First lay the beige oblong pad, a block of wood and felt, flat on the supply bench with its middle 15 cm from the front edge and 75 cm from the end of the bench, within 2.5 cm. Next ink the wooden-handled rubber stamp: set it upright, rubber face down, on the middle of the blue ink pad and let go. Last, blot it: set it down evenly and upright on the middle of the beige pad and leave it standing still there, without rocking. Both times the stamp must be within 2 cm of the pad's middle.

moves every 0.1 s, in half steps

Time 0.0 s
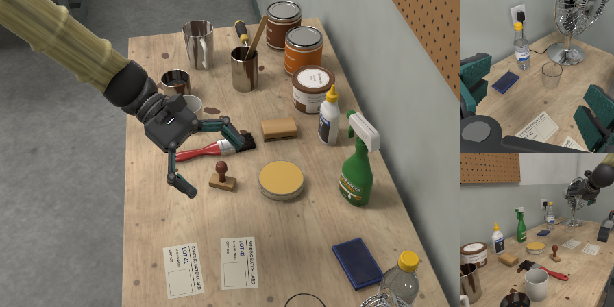C546 R485670403571546446431527433112e374549406

R500500500500500500472
R500502507
R504506519500498500500
R511514538501492503500
R516524556501488506500
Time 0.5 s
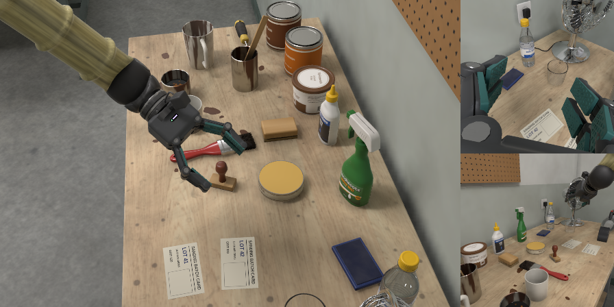C546 R486673408572547449433526430084e376550407

R521532574500484507500e527522513
R524536588501480510500e533524512
R525538593501474513500e533524512
R525538596501470513500e533524512
R525540596498468513500e535526509
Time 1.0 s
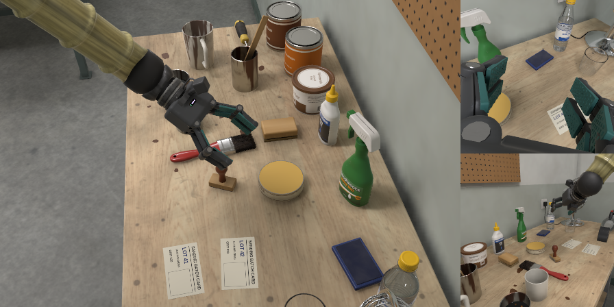C546 R493683432576555465447520417084e384557411

R525540596498468513500e537528505
R525540593498468513500e539528502
R526536591497466515500
R524536590497466515500
R523538592496466514500
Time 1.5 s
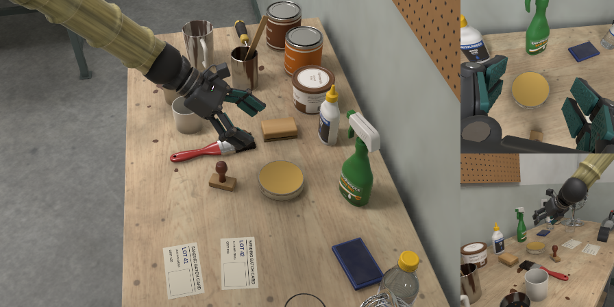C546 R500694457575564485472511405084e395565413

R525540593496466514500e549540502
R526538594494468513500e554544498
R526538594494468513500e554550502
R525540596493470510500e552558508
R525542596494472508500
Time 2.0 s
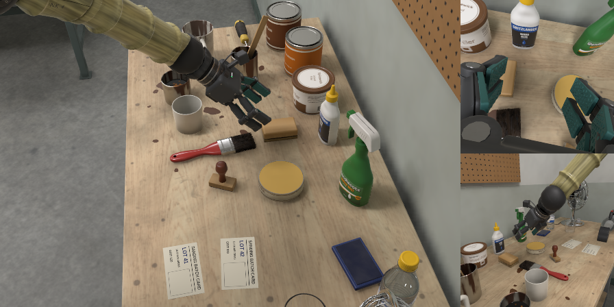C546 R507705483569572501498503400084e409579414

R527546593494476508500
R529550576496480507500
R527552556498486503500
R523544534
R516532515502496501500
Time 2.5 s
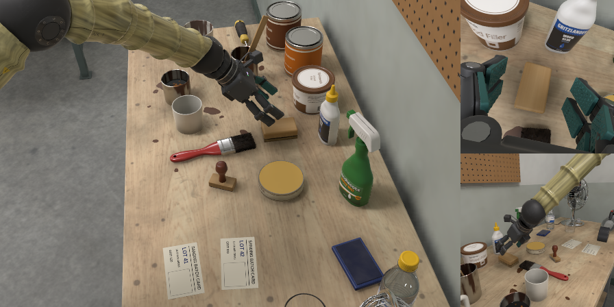C546 R514718498566575506510499401084e419597420

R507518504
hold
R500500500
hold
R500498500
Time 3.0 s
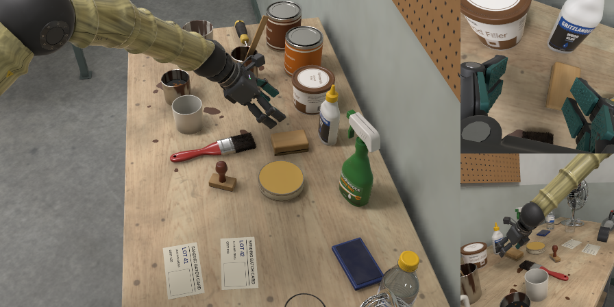C546 R515719499565575507511500401084e420600420

hold
R500498500500500500488
R501498496e503498495
R503498485e504494491
R507500471e506490484
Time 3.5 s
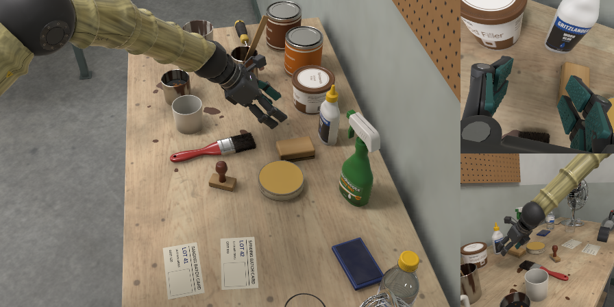C546 R516719496565575507511500401072e420599419

R510500459500498500500e508486477
R514500454500496500500e510482473
R517500453e510484473
R515498462500498500500e509490479
R512500474e507496486
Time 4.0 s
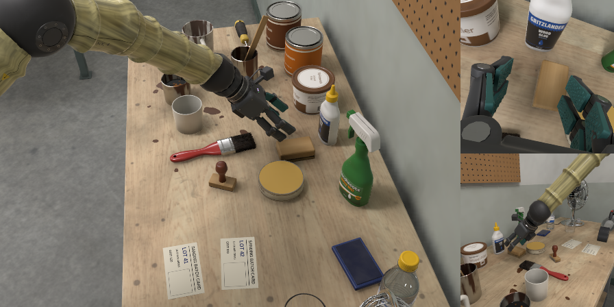C546 R519719485565575509513500401072e422595413

R506498487e504498493
Re502500497
hold
hold
hold
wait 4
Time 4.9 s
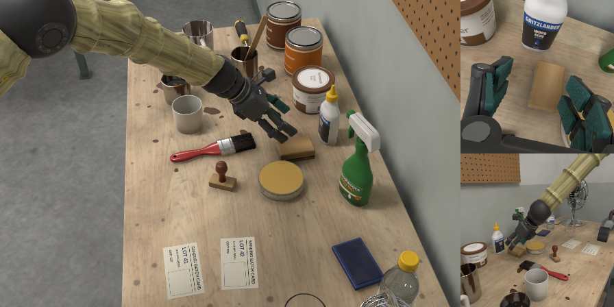C546 R520719484565575509513500401072e423595412

R512498489500498500500
R528500476
R536508471500498500500
R535516475500496500500
R528530487
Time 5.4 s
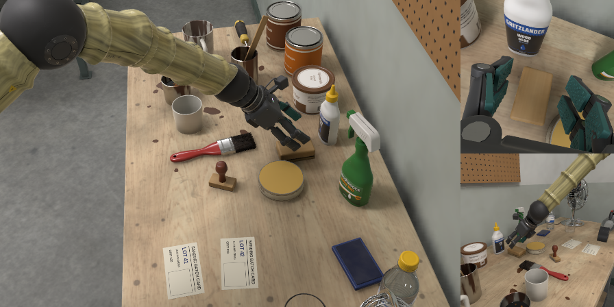C546 R528722478565576510516500401072e427597408

R518540498
R514542504e513538513
R511540505e512536511
R509532501e508528510
R504522501
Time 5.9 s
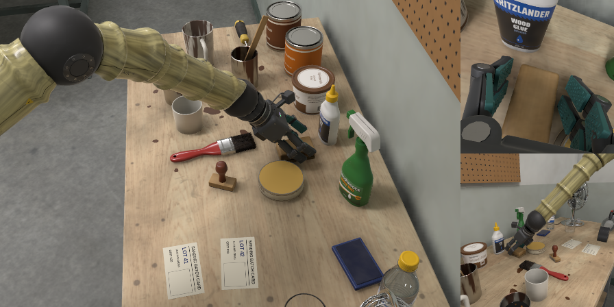C546 R532733479565576510516500401072e430606411

R502510501
hold
hold
R497498501500500500460
R497498501500500500460
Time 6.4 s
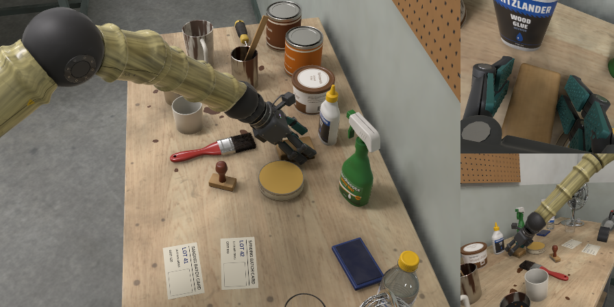C546 R532734479565576510516500401062e430608411

R499498502500500500460
R500498500500500500460
R498498499500500500490
R498492499500500500490
R497484501500500500490
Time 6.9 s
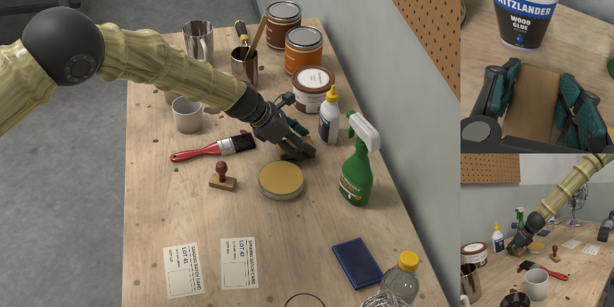C546 R532733479565576510516500401054e430607411

R499474502
R500468500
R498466499
R498468499
R497474501
